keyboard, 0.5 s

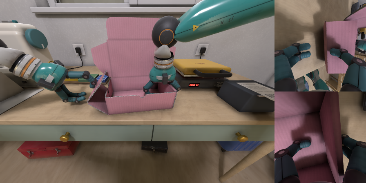R 100 223 330, 11 97 21, 99 -12 0, 46, tips 0 -32 129, 12 31 131, -12 31 131. L -178 181 293, 63 69 36, 74 -67 0, 46, tips 0 32 129, 12 -31 131, -12 -31 131. Base. Head 0 31. Camera 989, 0 52 85, 100 0 0

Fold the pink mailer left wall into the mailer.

R> z10 L> d50 r15 w6 e1 l3
